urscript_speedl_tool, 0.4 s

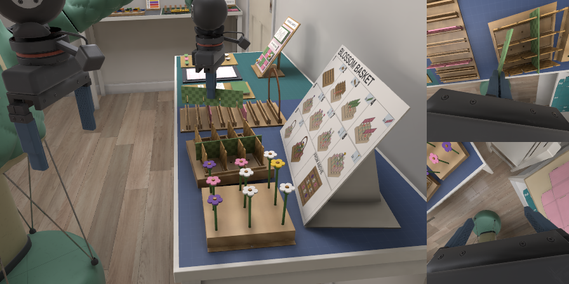R -224 250 469, 0 100 0, -26 0 -97, 110. L -15 353 905, 0 100 1, -27 1 -96, 2. Camera 516, -1 48 87, 100 3 0

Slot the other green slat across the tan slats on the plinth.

speedl(in_tool([0.000, 0.000, 0.000, 0.00, 0.00, 0.00]), a=5) # right
rq_move(0) # right
speedl(in_tool([0.072, 0.087, -0.012, -0.01, -0.01, -0.70]), a=5) # left
rq_move(255) # left
